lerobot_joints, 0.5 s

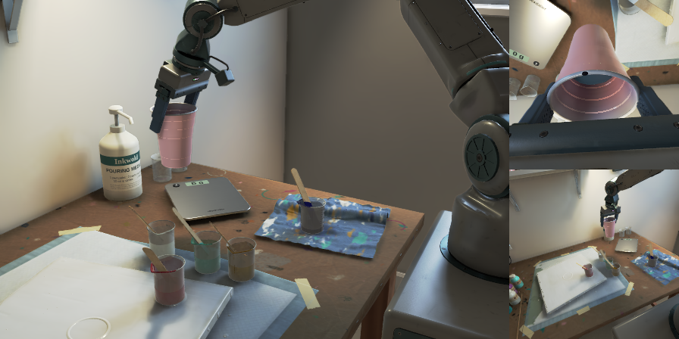R joints 44 47 63 90 124 -51 -147, 691 -48 260, 38 1 -92, 1 100 1, 85. Torso joints 524. Camera 36 798 562, 45 -82 -36, -88 -48 0
{"j1.pos": 44.2, "j2.pos": 47.2, "j3.pos": 63.1, "j4.pos": 90.1, "j5.pos": 123.7, "j6.pos": -50.9, "j7.pos": -146.5, "grip.pos": 78, "t1.pos": 523.7}

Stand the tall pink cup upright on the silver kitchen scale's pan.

{"j1.pos": 47.5, "j2.pos": 52.3, "j3.pos": 60.0, "j4.pos": 78.4, "j5.pos": 123.7, "j6.pos": -54.7, "j7.pos": -149.4, "grip.pos": 76, "t1.pos": 523.8}
